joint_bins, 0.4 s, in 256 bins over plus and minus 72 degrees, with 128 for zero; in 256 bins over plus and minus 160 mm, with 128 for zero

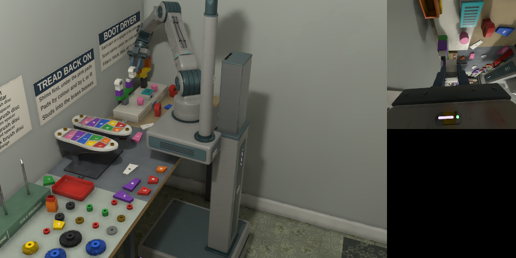R joints 48 49 10 79 21 82 37, 503 -266 229, -4 65 -76, -100 -8 -2, 26. Torso joints 589. Base. Camera -612 1588 1174, 32 -79 -52, -92 -39 3

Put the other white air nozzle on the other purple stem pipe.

126 131 128 123 129 128 131 0 128 128 128 128
